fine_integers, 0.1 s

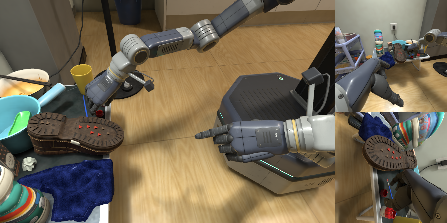R 725 -44 309, 29 -31 -91, 73 68 0, 26, tips 15 19 124, 16 75 125, 6 44 74, -10 40 66, -22 39 60. L 417 215 429, 22 -57 -79, -98 -10 -20, 72, tips 15 12 123, 15 -105 124, 6 -44 74, -10 -40 67, -21 -39 60. Camera 603 472 794, -15 -68 -71, -98 18 3
72489,-4387,30937,10892,25073,-2418,2576,1471,1876,12405,1556,7545,12515,601,4358,7443,-995,3991,6564,-2165,3896,5991,41656,21485,42879,19651,-19018,8487,7203,1512,1231,12298,1547,-10549,12380,584,-4396,7439,-1001,-4038,6672,-2105,-3911,5977

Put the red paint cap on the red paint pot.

72703,-4515,30359,10895,25072,-2420,2626,1437,1803,12430,1554,7552,12514,598,4412,7428,-1057,3969,6636,-2130,3902,6017,41658,21486,42875,19653,-19028,8495,7151,1501,1195,12310,1567,-10564,12422,582,-4395,7427,-1007,-4059,6657,-2079,-3908,5974
